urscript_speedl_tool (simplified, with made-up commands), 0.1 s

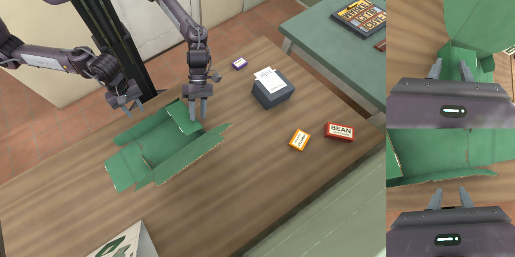R -281 626 364, 9 98 -16, -85 -1 -52, 40. L -43 646 341, -5 66 -75, -72 -54 -43, 40. Base. Camera 732, -9 91 41, 100 9 0

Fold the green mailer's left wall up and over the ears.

right: speedl(in_tool([-0.028, -0.039, 0.130, -0.01, -0.13, 0.00]), a=5)
right: rq_move(163)
left: speedl(in_tool([0.000, 0.000, 0.000, 0.00, 0.00, 0.00]), a=5)
left: rq_move(163)
set_base([0.000, 0.000, 0.00])
